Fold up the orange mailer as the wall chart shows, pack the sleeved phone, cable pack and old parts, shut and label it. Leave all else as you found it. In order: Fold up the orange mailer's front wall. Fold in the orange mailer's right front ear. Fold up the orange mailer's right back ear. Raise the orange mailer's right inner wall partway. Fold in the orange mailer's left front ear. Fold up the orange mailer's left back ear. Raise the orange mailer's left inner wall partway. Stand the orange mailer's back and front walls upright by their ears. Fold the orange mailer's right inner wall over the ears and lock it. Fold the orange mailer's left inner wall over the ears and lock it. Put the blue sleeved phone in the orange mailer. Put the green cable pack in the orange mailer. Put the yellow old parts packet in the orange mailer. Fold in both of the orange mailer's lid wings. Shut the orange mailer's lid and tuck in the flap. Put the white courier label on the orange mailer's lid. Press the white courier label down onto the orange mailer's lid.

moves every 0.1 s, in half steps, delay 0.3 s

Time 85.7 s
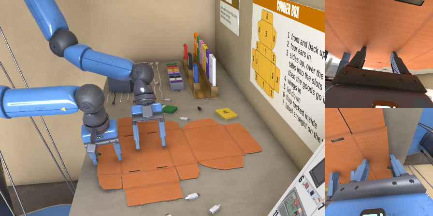C523 R449636475505595530402509485061e368573464 L481635488507584447599499513069e409565554

R518474500503504468500
R522474502498508474500
R530472501490512483500
R541470504483514494500
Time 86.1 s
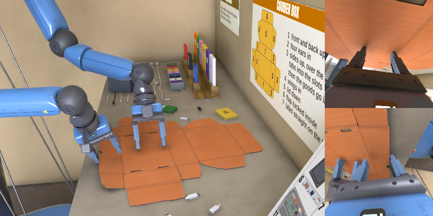C523 R450632476525590536408533481061e357573465 L481635488508584447599499513069e409565554

R551474505476516500500
R559482507472516507500
R565488506473514511500
R567496508481508514500
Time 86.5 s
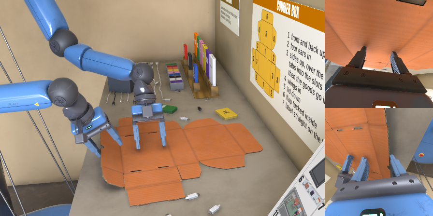C523 R453626476536589526410541484060e353572465 L481635488508584447599499513069e409565554

R565506508491504515500
R559516505497504510500
R547522504
R528518501500502502500
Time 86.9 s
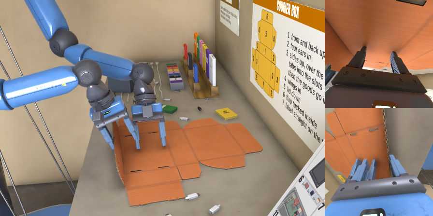C523 R465623478530595506406531484060e368573464 L481635488508584447599499513069e409565554

R514508499
hold
hold
R499496486502502496500
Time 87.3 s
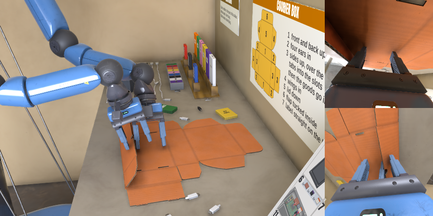C523 R473626479524597504404525485059e380572466 L481635488508584447599500513069e409565554

R491488473503506494496
R480478454505512489500
R470470438507520487491
R457468428515544491500
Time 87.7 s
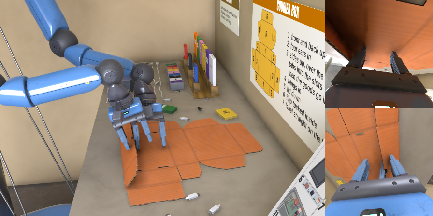C523 R473626479525597504404525485059e379572466 L481635488507584447599500513069e409565554

R449470424526568496485
R447476423532584499500
R446486419534592503495
R450504412537594505500
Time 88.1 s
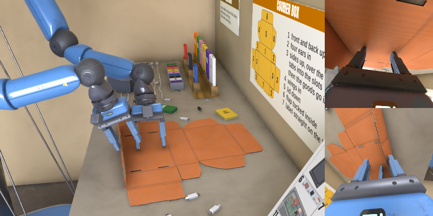C523 R466620467533594505406533505050e367573464 L481635488507584447599500513069e409565554

R455522408535592505496
R468540417533584505500
R482554433529574505500
R508566461521554506500
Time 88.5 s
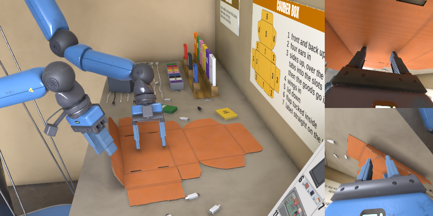C523 R454616449537593506432522569039e356573467 L481635488508584447599500513069e409565554

R535570491513534505500
R561548506505516508500
R574520515499504512500
R571502526496500522500
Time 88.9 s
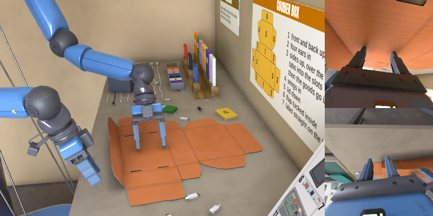C523 R450627435537593506478502597035e358573468 L481635488508584447599500513069e409565554

R560498539497498534500
R545498552500498540500
R528500564504498538500
R506502568511498529500
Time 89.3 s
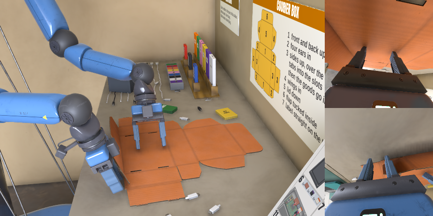C523 R463633439528596504485500599035e372573462 L481635488508584447599500513069e409565554

R488502563516500519500
R477504552517500508500
R473504539514500505500
R484504520
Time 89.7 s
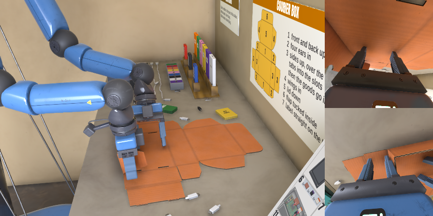C523 R469632452501600507484494599035e390570460 L481635488507584447599500513069e409565554

R496504504
R502504498502500500500
hold
R502502500 L490530499
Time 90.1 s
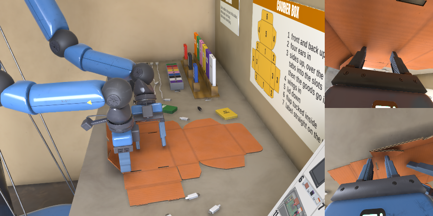C523 R464633461497599515485484598035e387571461 L481635488508584447599500513069e409565554

R498502504 L486530503 B501499499
R495502509500498500500 L483530510 B504498498
R493504513 L477530516502500502500 B507496496
R490504519500498502500 L474530522 B509494495
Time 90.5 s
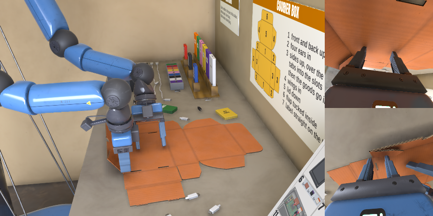C523 R464633461497599516485484598035e387571461 L481635488508584447599500513069e409565554

R488502523500498502500 L470530527504498502500 B511493494
R486502523500496500500 L468530527 B512493493
R486502523 L470530527502498502500 B511494493
R486502521 L472530525 B510494494
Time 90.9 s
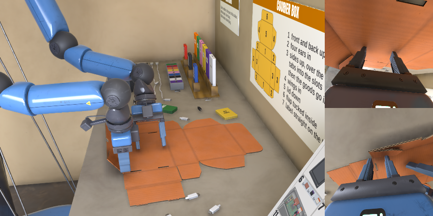C523 R464633461497599516485484598035e386571460 L481635488508584446599500513069e408567554

R488500519500498500500 L476530520 B509495495
R493502515 L479530514 B507496496
R499502508 L485530507504500502500 B503498497
R500502502
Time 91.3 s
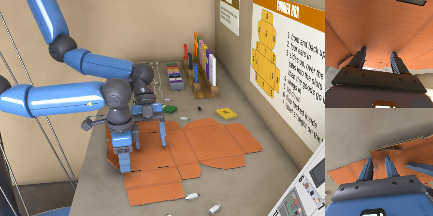C523 R464633461497599516485484598035e386572457 L481635488508584446599499513069e407569554

L490530499
hold
hold
R518502494 L502504498500500500500
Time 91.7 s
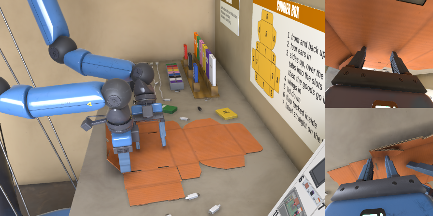C523 R464633461497599516486484598035e386572456 L481635488507584447599500513069e407570553

R539500488498498500503 L502506498
R567498482496496498500 L504508498
R590498478494496499506
R606498472494494499500 L500510500
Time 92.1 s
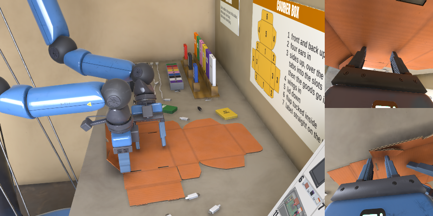C523 R465633461497599516486484598035e387572456 L481635488507584447599500513070e407570554

R612496470494494499503
R616496469494494499500
R608498472494496499500
R579508481494496499500
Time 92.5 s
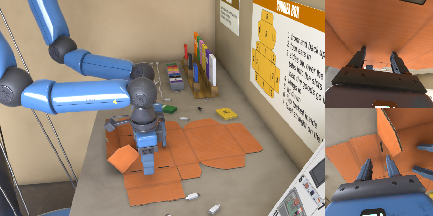C523 R483633456497599512482488598041e405567454 L482635487507584446599500513070e407570553

R547520490
R520530496
R504532500
R500522500
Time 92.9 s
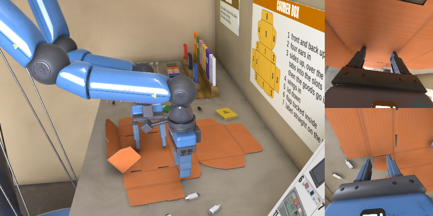C523 R505632450498600508478492597044e430553452 L482635487507584446599500513070e407570554

hold
L502510500
hold
R500510502
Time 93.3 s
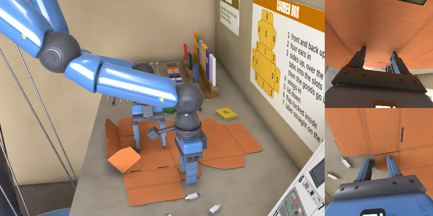C523 R507637450498600507478493597044e436547452 L482635487507584446599500513070e407570553

R501510506 L502516498
R499510510 L502524498
R498510518 L502530496
R496510524 L501536494
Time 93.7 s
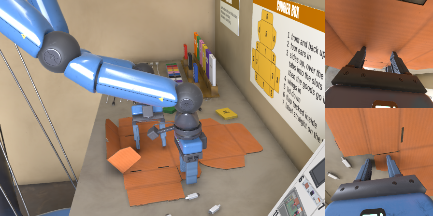C523 R507637450498600506478494597044e436548452 L482635487507584446599500513070e407570553

R498508520 L501538494
R501508514502500500500
R501502514506500495500
R499496512509500487500 L501538494
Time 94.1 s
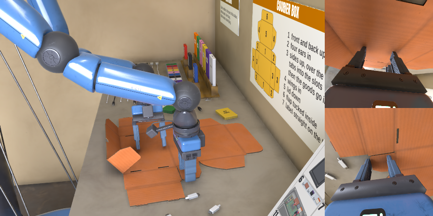C523 R507637453499600506478494597046e435548453 L482635487507584446599500513070e408570553

R499494512514500479500
R499496514518502474500
R501498514520504480500
R501500514521506490500
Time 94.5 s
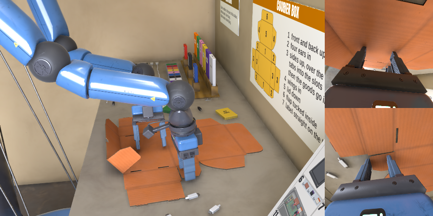C523 R507636453508599508479494597046e429554453 L482635487507584446599500513070e408570553

R501500516522508496500
R501500516524510498500
R501500516522506500500
R499498516522500502500
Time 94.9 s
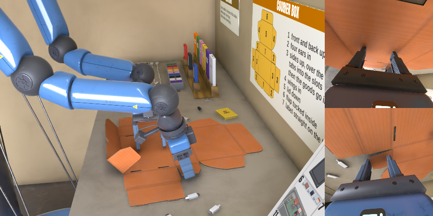C523 R507633453522596518482486597046e418561452 L482635487507584446599500513070e408570553

R500498518522500504500
R500498518522500504500
R498492522523498508500
R498484524521494514500
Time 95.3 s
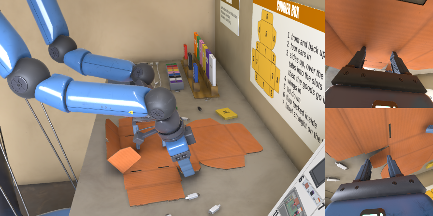C523 R507631454525592530485474595046e416562450 L482635487507584446599500513070e408570553

R500478526512490519500
R501478530500488522500
R500484538488490521500
R496490547477492516500
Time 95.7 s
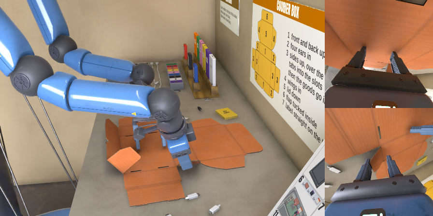C523 R506627458518589542485460591044e419560448 L482635487507584446599500513070e408570553

R495502557471496509500
R495514559472498503494
R499528554482498500500
R502538546492500499489
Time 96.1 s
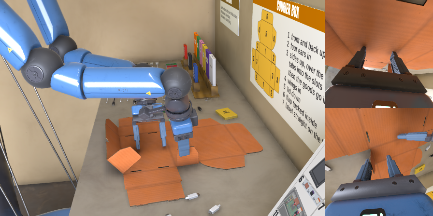C523 R504623467504595531484470594044e424557452 L482635487507584446599500513070e408570553

R505544532500500500500
R508542517506500501500
R509528507
hold
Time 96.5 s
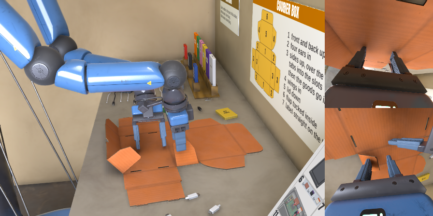C523 R503629479504598519483482597041e423558461 L482635487507584446599500513070e408570553

hold
hold
hold
hold
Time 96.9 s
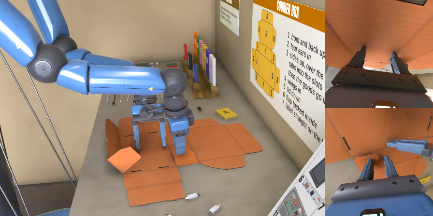C523 R503633481504598522483479596033e424557461 L482635487507584446599500513070e408570553

hold
hold
R508508495
R510510495
R510508497
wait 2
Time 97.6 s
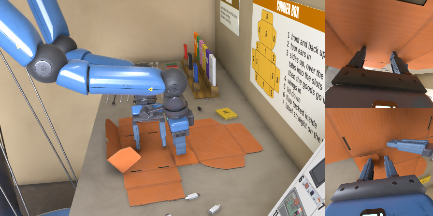C523 R503633481504598522483479596033e424557461 L482635487507584446599500513070e408570553

R499496486498500502503 L501534494
R489486471496500504510 L501530494
R475474448493500509500
R463464427489498509512
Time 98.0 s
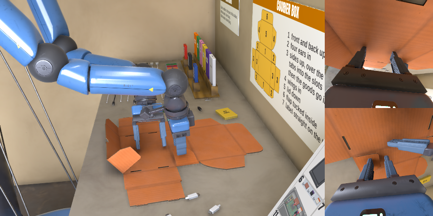C523 R503633480504598521483479596033e425556461 L482635487507584446599500513070e408570553

R465474409489498507500
R474494396490500505500
R484508389492500503500
R486518387494498503500
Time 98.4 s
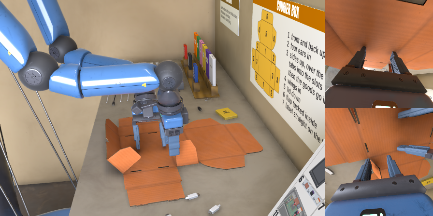C523 R496626468499599515483485597045e419560458 L482635487507584446599500513070e408570553

R484524387496498500500
R480532395496496500500
R480538413
R486540439498496500500
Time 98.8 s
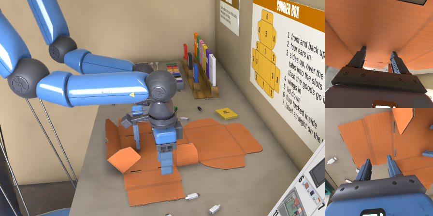C523 R492627444498599510483490598045e415562451 L482635487507584446599500513070e408570553

R495542468
R501540492
R501526512
R500514526
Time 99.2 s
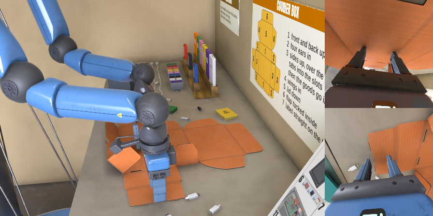C523 R487634428498600509480491598045e413563445 L482635487507584446599500513070e408570553

R499514528
R500512520
R501504512508500499500
R501496510509500493500
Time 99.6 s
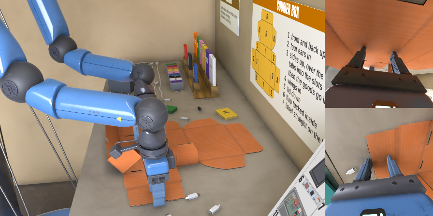C523 R487637430498600506480494598046e413563446 L482635487507584446599500513070e408570553

R503492510512502483500
R503490510520504476500
R503488510530504475500
R503488510536504479500
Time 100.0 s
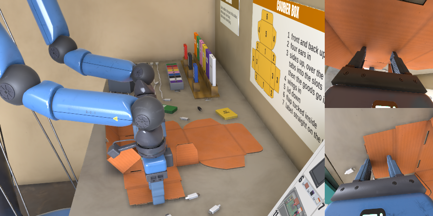C523 R486636431503600509480492598047e410564447 L482635487507584447599500513070e408570553

R503486510541504488500
R503484510546502498500
R503486512549500504500
R503484512547500510500
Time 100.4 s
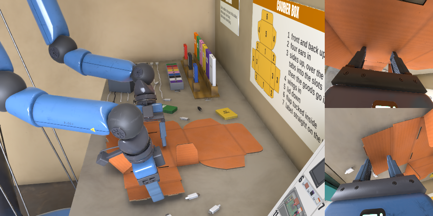C523 R487632431522594528481476595047e402568445 L482635487507584446599500513070e408570553

R503468514538500515500
R502452520526498516500
R501444530512494517500
R498442540500488520500
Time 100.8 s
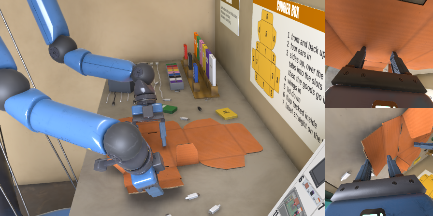C523 R486628433519580556484446583045e407564438 L482635487507584446599500513070e408570553

R497450555490486519500
R496464565481486516500
R493486573473490513500
R491506575465492509500
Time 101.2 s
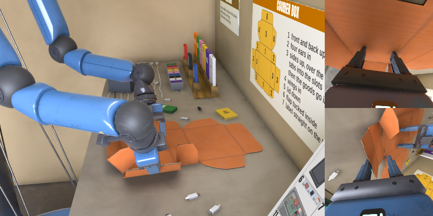C523 R485615440505579561487440579045e411563438 L482635487507584446599500513070e408570553

R493526573456494504500
R494536569450496499500
R495532557451498494500
R498524542457500494500
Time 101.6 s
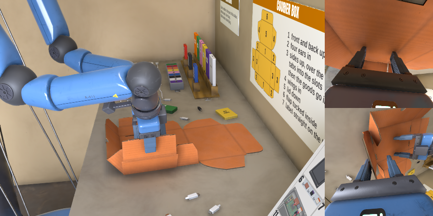C523 R482612456495592540485460590045e409565448 L482635487507584446599500513070e408570553

R502516522476500496500
R505510506
hold
hold
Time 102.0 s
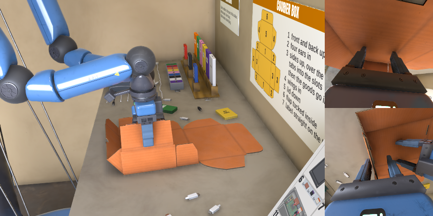C523 R480617468499600506483494598045e403568458 L482635487507584446599500513070e408570553

hold
R507488489498500496500
R508472477497500492500
R510456459497502488500
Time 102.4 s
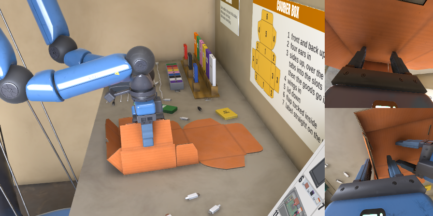C523 R480618468499600505483495598045e402568459 L482635487507584446599500513070e408570553

R511450447497500484500 L503526494
R513450449501490484500 L508512495502498500500
R512458461505476487506 L512490499504494500500
R508472495507448493500 L511464505506488501500
